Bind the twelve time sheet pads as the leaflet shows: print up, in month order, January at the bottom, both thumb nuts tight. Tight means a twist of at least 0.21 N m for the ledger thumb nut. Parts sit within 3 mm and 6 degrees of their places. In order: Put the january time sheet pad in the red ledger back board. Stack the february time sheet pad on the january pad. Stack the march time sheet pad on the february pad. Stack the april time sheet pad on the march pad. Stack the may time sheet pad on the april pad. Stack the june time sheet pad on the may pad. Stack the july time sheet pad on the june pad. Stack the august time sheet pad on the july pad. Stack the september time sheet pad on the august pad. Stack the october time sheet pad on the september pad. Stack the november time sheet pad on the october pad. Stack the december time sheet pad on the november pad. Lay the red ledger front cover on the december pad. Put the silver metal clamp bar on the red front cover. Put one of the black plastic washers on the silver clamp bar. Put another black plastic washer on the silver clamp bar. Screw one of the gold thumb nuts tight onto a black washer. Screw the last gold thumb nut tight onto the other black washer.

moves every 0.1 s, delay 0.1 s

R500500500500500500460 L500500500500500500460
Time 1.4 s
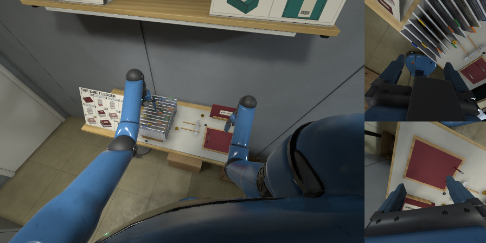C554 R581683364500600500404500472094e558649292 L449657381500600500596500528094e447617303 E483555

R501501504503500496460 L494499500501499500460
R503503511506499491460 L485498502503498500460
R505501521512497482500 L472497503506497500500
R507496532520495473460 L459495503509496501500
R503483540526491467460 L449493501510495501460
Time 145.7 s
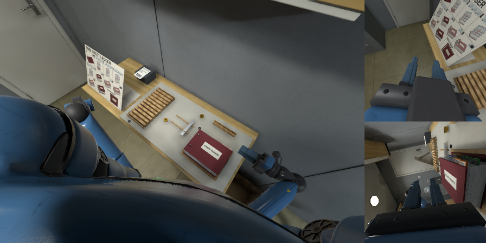C559 R569658304424510564507600493024e546654224 L379636357450558565586521547036e446654271 E517560

R500479500e500480500 L500479500e500480501
R500479500e500480500 L500479500e500480501
R500480500e500480500 L500480500e500480500
R500481500e500480500 L500480500e500480500
R500482500e500480500 L500482500e501480499
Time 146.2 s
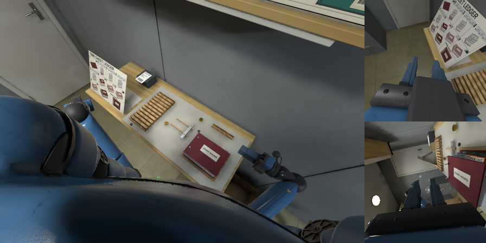C559 R569658304424510564507600494024e546654224 L379636357450558565586521547036e446654271 E517560

R500485500e500480500 L500486500e503480496
R500492500e500486500 L500492500e503487496
hold
hold
hold
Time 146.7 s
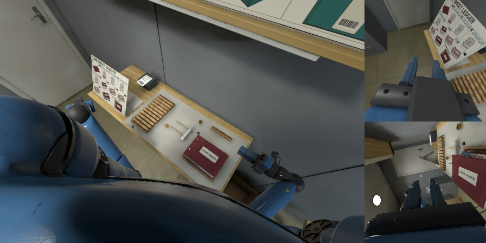C559 R569660304424509564507600494024e546653224 L379638357450558565586521547036e447653270 E517560

hold
R498492507502502502516
R496483516504505504500
R493471525506508508500
R491460532508511512500
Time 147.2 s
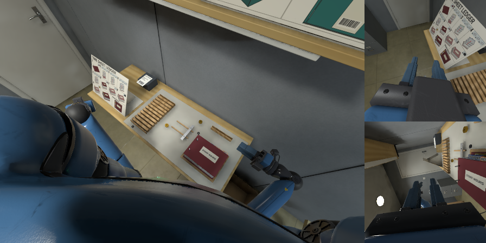C559 R568655309427504568502600497024e546653223 L379637357450558565586521547036e446653270 E517560

R491448536509513518500
R493441536509515523500
R498440533508515529500
R504444529506513533500
R510456527502512537500
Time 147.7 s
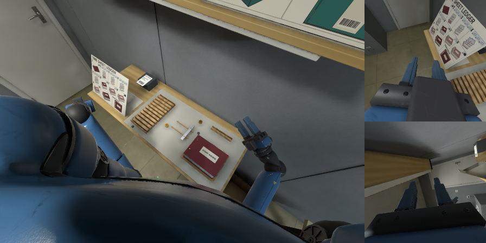C559 R565626328453467582464592516040e545652217 L379637357450558565586521547036e447653270 E517560

R514469527498510540500
R516484529493509541500
R516500531490507541500
R513519535486506542500
R508533536483506540500
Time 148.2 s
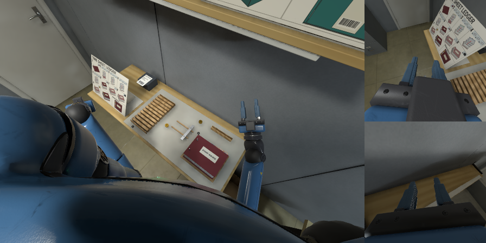C559 R573616344498457590413545520040e550652215 L379637357450558565586521547036e447653270 E517560

R502533528485504529500
R497527518488502518500
R496523513490501513500
R495522512491501512500
R495522512492501512500
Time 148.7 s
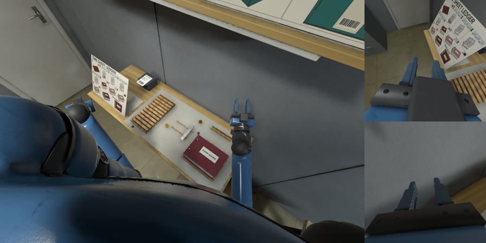C559 R573631356518482597402508519040e554653220 L379637357450558565586521547036e447653270 E517560

R494526514490501513500
R487541520484502518500
R479557525478503522500
R473564524475503522500
R469564521473503521500
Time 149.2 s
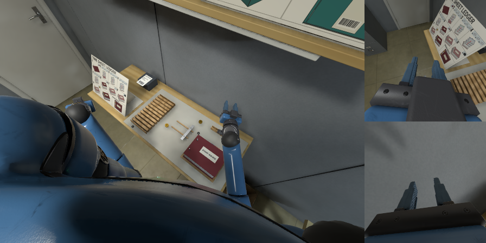C559 R566654367522517596405481525040e555654230 L379637357450558565586521547036e446653270 E517560

R465562516472503519500
R461560511471504517500
R455557504468504516500
R450551496466503515500
R445542484463503513500
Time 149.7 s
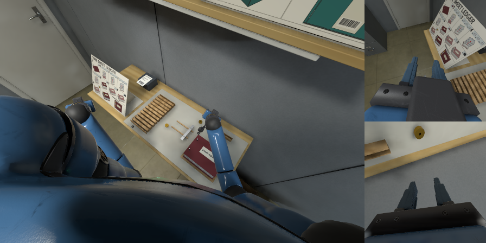C559 R545687373513571569417470547040e552651252 L379637357450558565586521547036e446653270 E517560

R442533474462503511500
R443524467462502508500
R449519465465501505500
R463522471474500503500
R479528481484500502500
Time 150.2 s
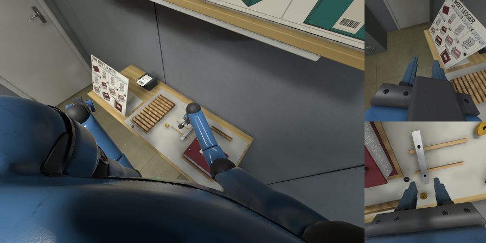C559 R515704359501599510423495563040e541640276 L379637357450558565586521547036e447653270 E517560

R492526490493500501500
R499518496
R501509498
R500502500500500500500
R500500500
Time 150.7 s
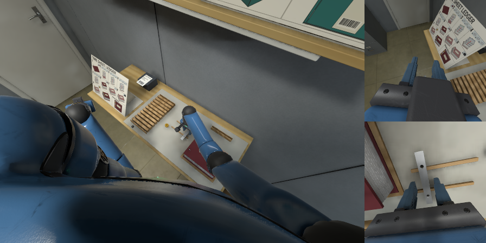C559 R511714355500600500423500564040e537635281 L379637357450558565586521547036e446653270 E517560

hold
hold
hold
R500504500
R500508500
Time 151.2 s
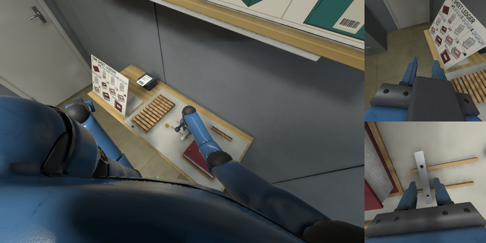C559 R511714355500600500423500564040e537635282 L379637357450558565586521547036e447653270 E517560

R500509500
R500508500
hold
hold
hold
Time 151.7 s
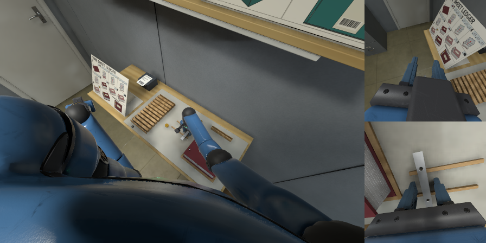C559 R511718355500600500423500564040e536634283 L379637357450558565586521547036e447653269 E517560

hold
R501500500500500500460
hold
R500500500
hold
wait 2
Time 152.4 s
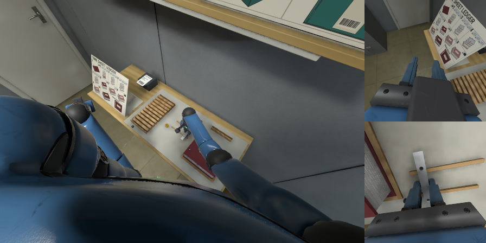C559 R511718355500600500423500564017e536634283 L379637357450558565586521547036e447653270 E517560

hold
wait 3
R500492500
R500483500
R500471499
R501460497
